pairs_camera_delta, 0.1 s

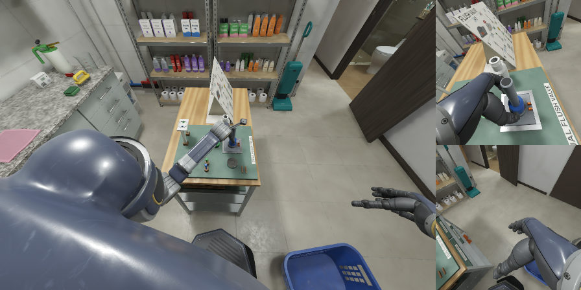R 429 150 415, -39 12 91, 90 -16 40, 96, tips 15 -12 123, 21 106 124, 4 106 125, -13 107 122, -28 104 102. L 74 -46 810, 37 49 79, 23 77 -59, 54, tips 16 -11 125, 24 -80 126, 6 -79 126, -10 -42 57, -22 -41 52. Head 32 53. Camera 726, -1 -60 -80

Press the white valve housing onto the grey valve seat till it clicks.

R: position x=+0 y=+0 z=+0 rotation rx=+0.0 ry=+0.1 rz=+0.1 | L: position x=-17 y=-23 z=-35 rotation rx=-0.8 ry=-3.8 rz=-1.6 grip=+8 thumb thumb_x=-1 thumb_y=+2 thumb_z=+0 index index_x=+0 index_y=-5 index_z=+0 middle middle_x=+0 middle_y=-5 middle_z=+0 ring ring_x=+0 ring_y=+1 ring_z=+4 little little_x=+1 little_y=+1 little_z=+4
